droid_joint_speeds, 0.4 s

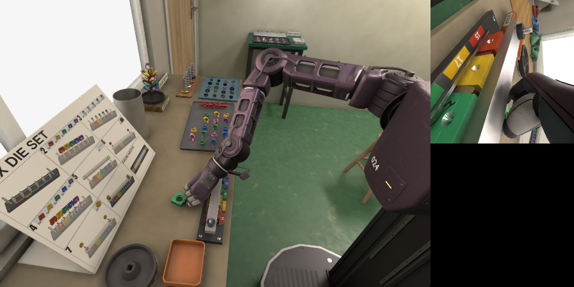R joints 93 30 -129 104 14 -31 46, 544 -42 15, 53 -17 -83, 31 95 0, 11, tips 12 23 105, 12 58 106, 5 37 57, -8 33 52, -17 33 46. Torso joints 603. Camera 444 370 568, 7 -77 -63, -99 -12 3

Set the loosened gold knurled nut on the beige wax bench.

[0.08, 0.07, 0.11, 0.07, 0.33, -0.27, 0.23, 1.00, -0.002, -0.015, 0.004, -0.003, 0.016, 0.006, 0.000, 0.000, -0.004, 0.000, 0.001, -0.006, -0.001, 0.003, -0.004, 0.000]
